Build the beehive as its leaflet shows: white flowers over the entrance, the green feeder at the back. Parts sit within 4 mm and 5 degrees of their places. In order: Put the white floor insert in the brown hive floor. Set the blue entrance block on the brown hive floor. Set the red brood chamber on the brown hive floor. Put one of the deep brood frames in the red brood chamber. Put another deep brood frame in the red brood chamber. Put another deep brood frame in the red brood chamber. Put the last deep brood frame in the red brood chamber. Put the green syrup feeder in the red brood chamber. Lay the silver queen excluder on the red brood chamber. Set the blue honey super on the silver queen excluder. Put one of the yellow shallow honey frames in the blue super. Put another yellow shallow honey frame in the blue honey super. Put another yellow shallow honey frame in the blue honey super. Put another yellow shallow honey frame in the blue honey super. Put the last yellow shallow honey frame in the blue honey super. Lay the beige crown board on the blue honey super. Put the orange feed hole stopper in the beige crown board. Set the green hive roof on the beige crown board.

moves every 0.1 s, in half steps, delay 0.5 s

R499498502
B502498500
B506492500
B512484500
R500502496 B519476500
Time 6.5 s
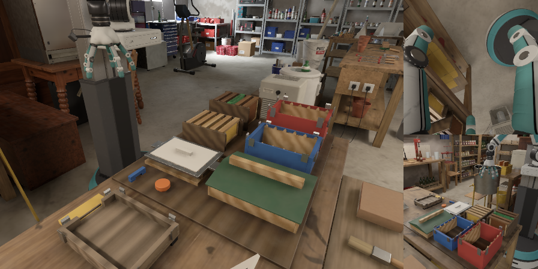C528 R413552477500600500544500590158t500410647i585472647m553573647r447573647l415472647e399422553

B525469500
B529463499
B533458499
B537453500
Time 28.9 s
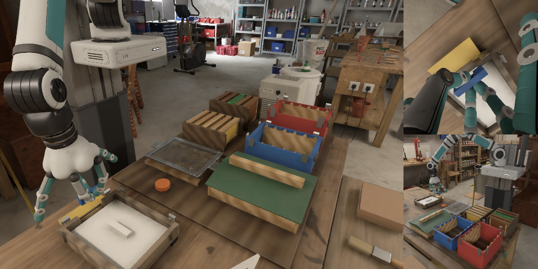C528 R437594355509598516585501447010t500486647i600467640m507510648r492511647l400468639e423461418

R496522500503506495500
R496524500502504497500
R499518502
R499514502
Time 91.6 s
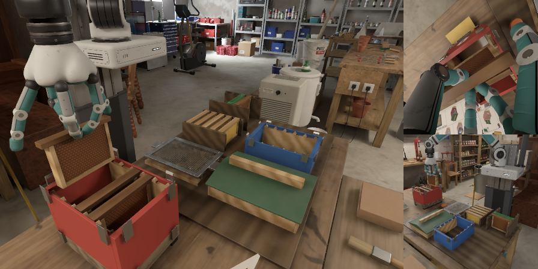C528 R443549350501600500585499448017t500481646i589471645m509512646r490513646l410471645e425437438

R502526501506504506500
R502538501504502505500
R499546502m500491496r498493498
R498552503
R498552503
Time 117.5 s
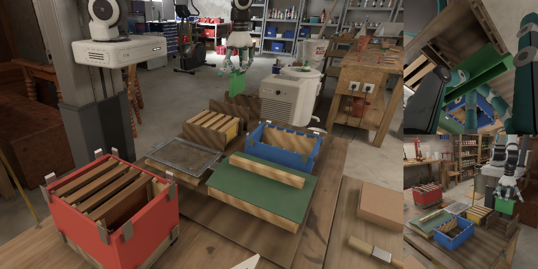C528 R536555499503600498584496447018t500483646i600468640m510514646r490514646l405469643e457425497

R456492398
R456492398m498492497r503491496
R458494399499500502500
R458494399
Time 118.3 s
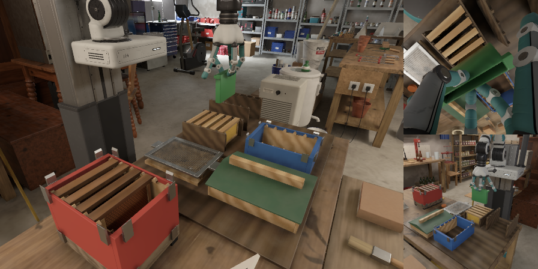C528 R520548457502600499585498447018t500483646i600468640m510514646r490514646l405469643e445420484

R458494399
R458494399499500502500
R457494401
R457494401499500502500
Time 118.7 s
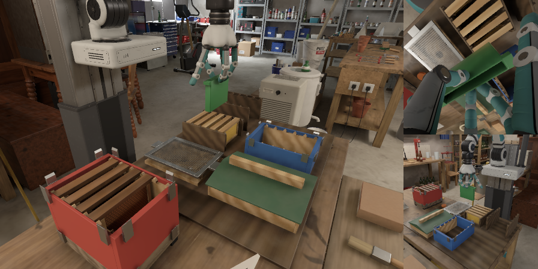C528 R512547434502600500585498447018t500483646i600468640m510514646r490514646l405469643e443421477

R458494399
R458494399
R459492402499500502500
R459492402
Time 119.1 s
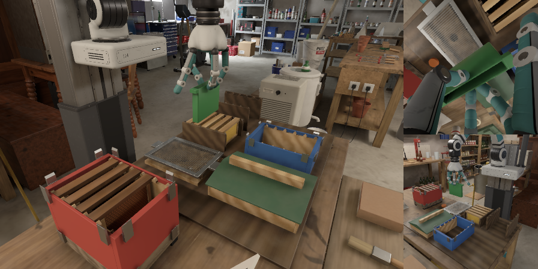C528 R502546409501600500585499447018t500483646i600468640m510514646r490514646l405469643e442424466

R460494400
R458494399m498492496r502491496
R459494402500500500500
R459494402
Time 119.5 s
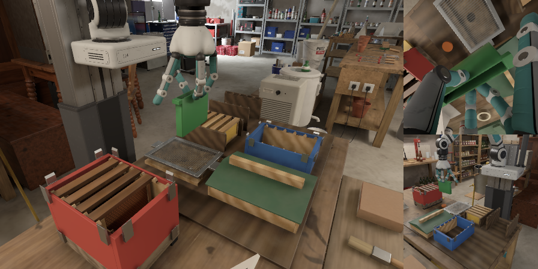C528 R493545386500600501585500447018t500483646i600468640m510514646r490514646l405469643e442429455

R459494402499500502500
R459496402
R462506411
R466516423
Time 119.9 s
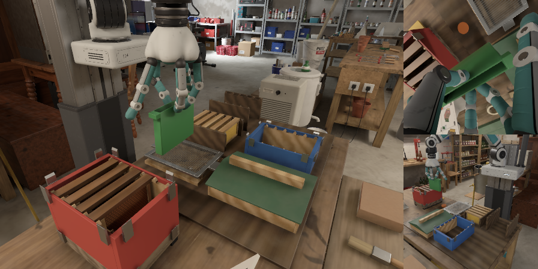C528 R486544367500600501585500447018t500483646i600468640m510514646r490514646l405469643e441435446

R479524448499500502500
R488526474
R495516492
hold
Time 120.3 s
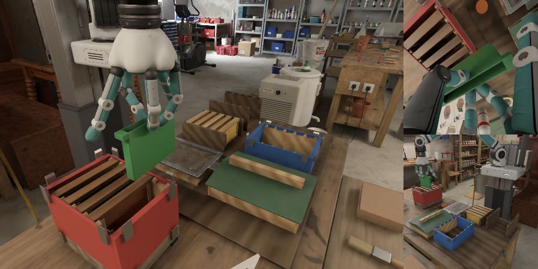C528 R476544342499600502585501447018t500483646i600468640m510514646r490514646l405469643e439451429

hold
hold
hold
R501498506
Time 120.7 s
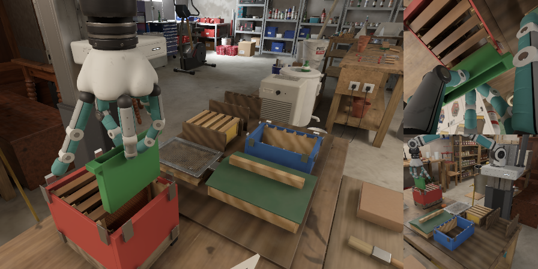C528 R472549332498600502585502447018t500483646i600468640m510514646r490514646l405469643e439459423

R500496507
hold
hold
hold
R500510504497502498500
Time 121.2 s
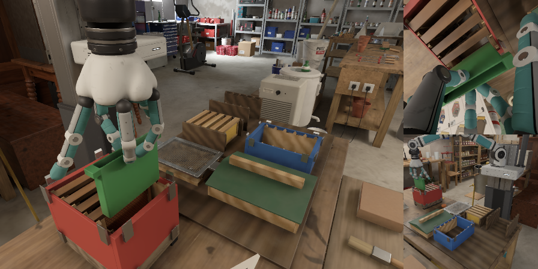C528 R472549331498600501585502447018t500483646i600468640m510514646r490514646l405469643e439459423

R498522506495502497500
R497532505
R498540503499500497500
R498550503
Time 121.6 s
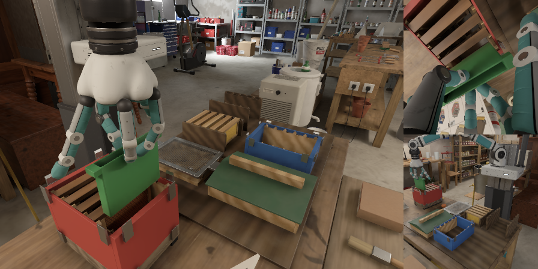C528 R472549332498600501585502447018t500483646i600468640m510514646r490514646l405469643e439459423

R498552503498500499500
R498554503
R500550504m499491496r502491495
R500542504
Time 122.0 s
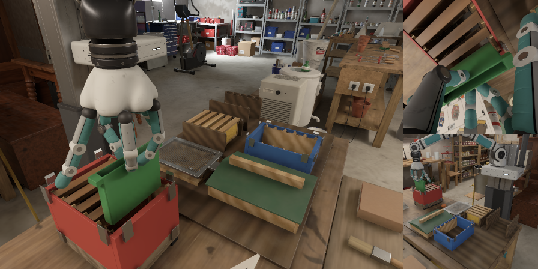C528 R472555332500600499585500447018t500483646i600468640m510514646r490514646l405469643e439458424

R499530502
R499520502
R499514502
R500512504
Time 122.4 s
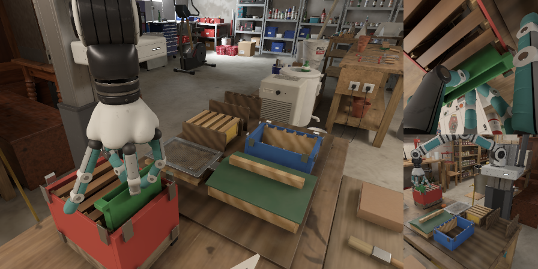C528 R472568332501600499585499447018t500483646i600468640m510514646r490514646l405469643e440463421

R500512504
hold
Rm499494497r501493497
R501504503
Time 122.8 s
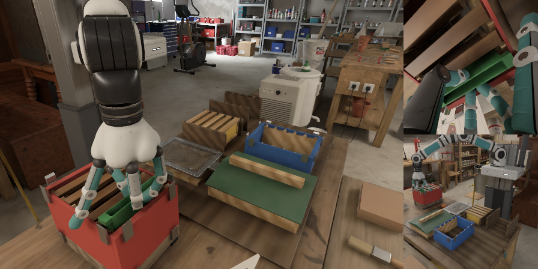C528 R472575332501600499585499447018t500482646i600468640m510513646r490514646l405469643e440467419

hold
Rt500509496m499496498r500495498l496498498
Rt500503499m500499500r500498500l499499499
R499502502t500499500m500501500r500501500l501500500
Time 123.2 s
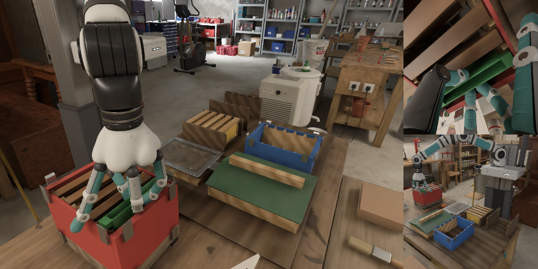C528 R472576332501600498585498447017t500482647i600468640m510512645r490513645l405469643e440468419

R498500503m501501500l502501502
R498498503t500499500r499502500l503502502
R498494503t500498500m501502500l502501502
R498488503t500496500i502499498m503504501r497504501l499500500
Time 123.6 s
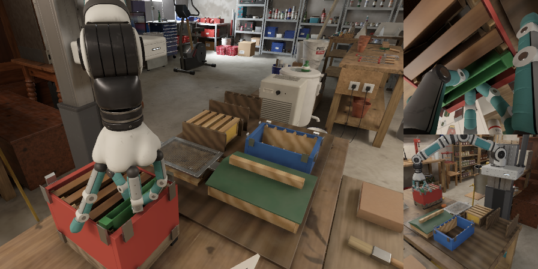C528 R472576332501600498585498447017t500481647i600468640m510512645r490512645l404469642e440468419

R498474503t500493499i506498496m505507501r495507501l491497494
R500458504t500493500i505498496m505508502r494508502l491497494
R500444507t500497500i511496491m503505501r497505501l488496491
R501440513m500502501r500501501l492497493
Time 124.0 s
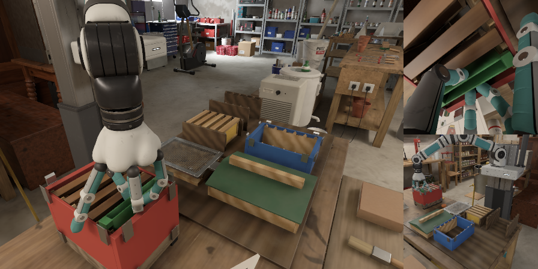C528 R472576332501600499585498447019t500480647i600468640m510513645r490513645l406470644e440468419

R503454525t500502500
R505474537500502500500t500498500m501502500r499502500l496498497
R505488532500514500500t500494500i504499496m504505500r496505500l495498495
R505496525502528501500t500491500m506508500r494508500l495498496
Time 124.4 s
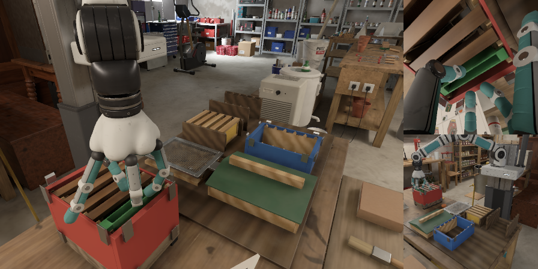C528 R472570332501600499585498447034t500474646i602467638m515520646r485520646l400468640e440465420

R505502529502530501500t500489500i504499496m507509500r493509500l496499496
R506506542500528500500t500489500m507510500r493510500
R508508558500532500500t500488500m507510500r493510500l496499497
R510508566501534498500t500489500m507510500r493510500
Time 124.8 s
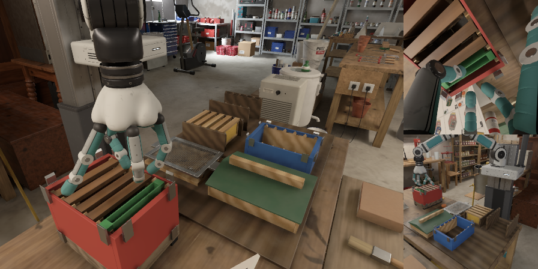C528 R473561338501600498583498445036t500474647i609465632m515521647r485521647l396466637e439456425

R510508569501536498500t500489500m507510500r493510500
R510510569500538500500t500489500m507510500r493510500
R512510570500536500500t500488500m507510500r493510500l496499496
R512510570500536500500t500488500m507510500r493510500
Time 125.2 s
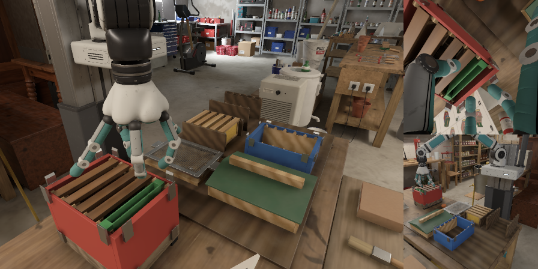C528 R474563345500600499569499427061t500461647i610465632m523531647r477531647l394466636e440452428

R510510569501536498500t500488500m507510500r493510500
R510510566501536498500t500489500m507510500r493510500l498499498
R509512563502538501500t500489500m507510500r493510500l495498496
R509516560502536501500t500489500m507510500r493510500
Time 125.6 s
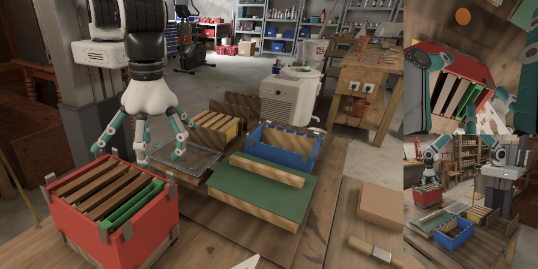C528 R476565360500600499546499411089t500447647i610464632m531543647r469542647l392465633e441444435

R511524564501534498500t500487500m507509500r493510500l496499496
R511532571501534498500t500489500m507509500r493510500l498499498
R510540573500536500500t500489500m507509500r493509500
R511544571500536500500m506509499r494508499
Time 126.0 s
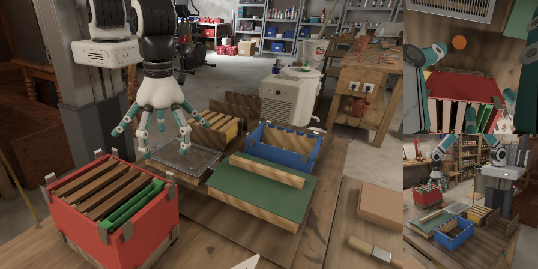C528 R479568374500600499519499402118t500433647i610464632m539554647r461554647l392465634e442438442

R510544569501536498500t500495500
R509544568501536498500t500497500
R509546568501536498500r499501500
R511544564501536498500t500499500m501500500
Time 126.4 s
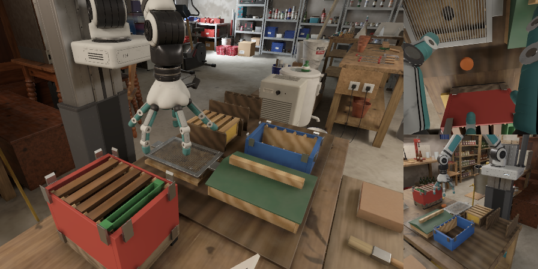C528 R481574389500600499492499400147t500418647i610464631m548566647r452566647l387464629e444436446

R510534551500528500500
R505522537500520500500
R500510522
R498502506
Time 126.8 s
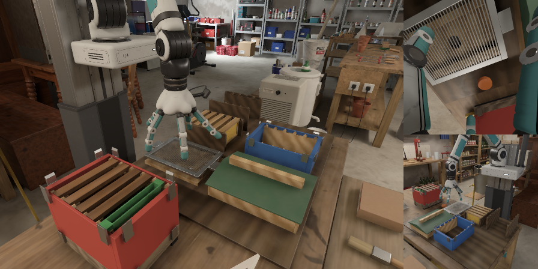C528 R484586406500600499461500408158t500411647i611464631m552573646r447572646l387463629e450437449

R498498499501500498500
R498498499
hold
hold
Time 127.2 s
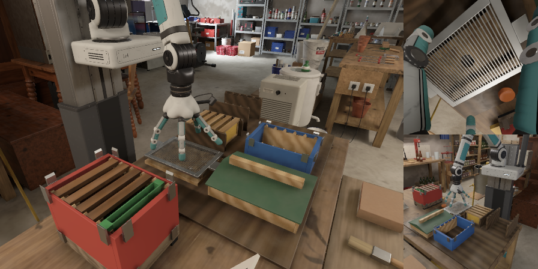C528 R485592414500600499447499415158t500410647i611464631m553573646r447573646l387463629e454439450

hold
hold
R497500498
hold
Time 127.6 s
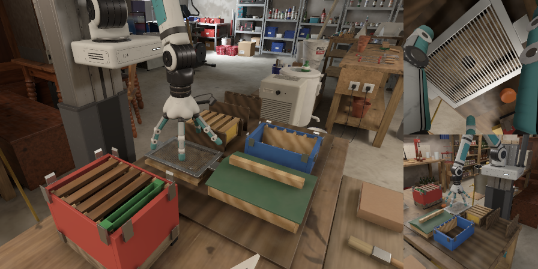C528 R485592414501600500447500415158t500410647i611464631m553573646r447573646l387463629e454439450

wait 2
Rt500498499m501501500r499501500
Rt500491495m505507496r495507496
Rt500481488m511515489r489515489
Rt500477483i502499497m514520484r486520484l500500499
Rt500481484m512517485r488517485
Rt500489490r492511490l500500499
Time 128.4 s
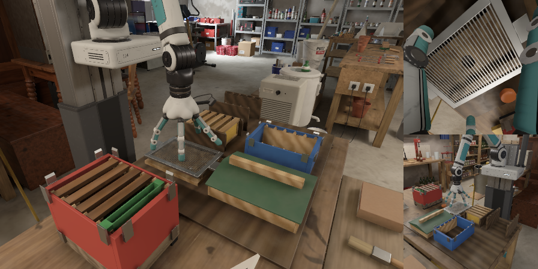C528 R485592414501600500447500415158t500410647i611464631m553573646r447573646l387463629e454439449

Rt500496496
hold
hold
R499510502
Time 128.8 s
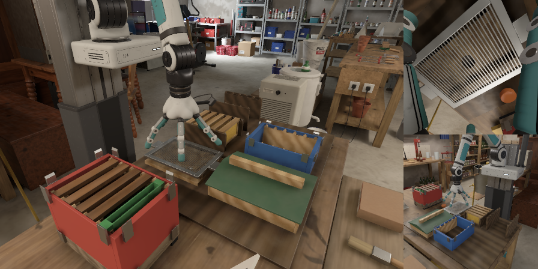C528 R485592414501600500447500415158t500390633i610465632m564588635r436588636l388463630e454439449

R499522502
R499530502
R497534501
R497536501
R497534501
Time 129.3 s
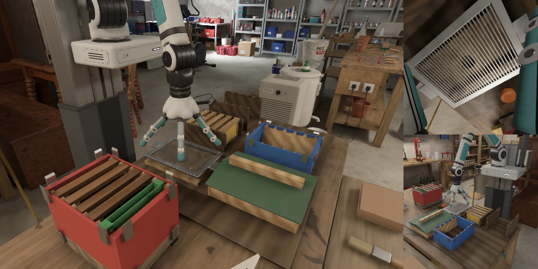C528 R485592414501600500447500415158t500383627i609465633m568594630r430596628l388463629e454439449

R499528502500500500500
R499520502
R499510502
hold
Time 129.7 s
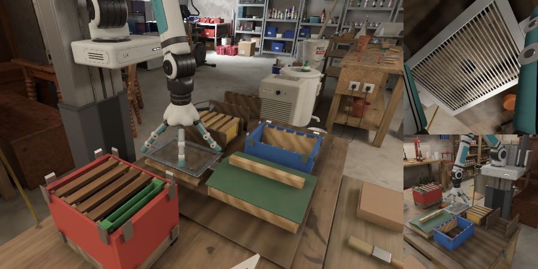C528 R485598414500600500447500415158t500383627i609465633m568594630r430596628l388463629e457443446

hold
R497498501
Rt500503504m499499502r502496504
Rt500512510m494492508r508489510l499500500
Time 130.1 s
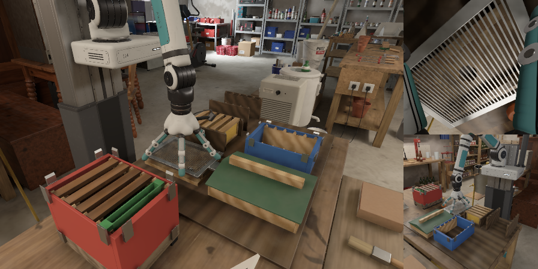C528 R485605414500600500447500415158t500383627i609465633m568594630r430596628l388463629e459448443

Rt500521516i506498494m488483514r513482515l500500501
Rt500523516i504499496m486480515r515480515
Rt500517510m489485510l500500501
Rt500508505i504499496
Rt500503501i504499496
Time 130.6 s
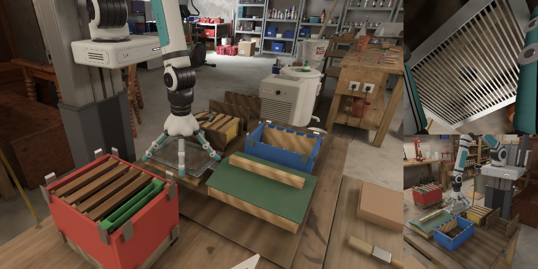C528 R485605414500600500447500415158t500385629i609465633m568594630r431595630l388463629e459448443

Rt500504501i504498496m497496502r503496502
Rr503495502
Rt500505502m497495503r503494503
Rt500506502r503494503
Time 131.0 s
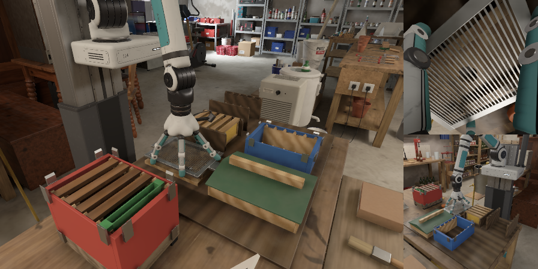C528 R485605414500600500447500415158t500407645i609465632m555576645r445576645l387463629e459448443

Rt500506503m497494503r504494503
Rt500507503m496493503r504493503
hold
Rt500508503m496493503r504492503
Rm496493503
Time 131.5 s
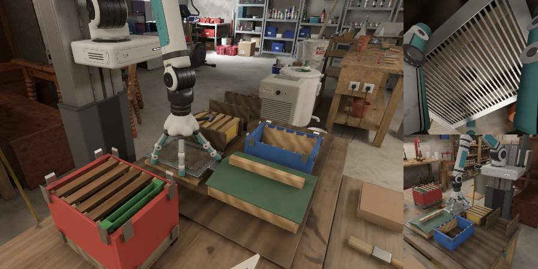C528 R485605414500600500447500415158t500407645i611464631m554576645r446576645l389464631e459448443

R499498502t500509504m496492503r504492504
R499482502t500510504r504491504
R497460498m496492503r505491504
R493434486t500511504m496492503
R487416472t500512504
R479414455t500513504m496492503r504491503
R474420440
R470424428t500514504m496491503
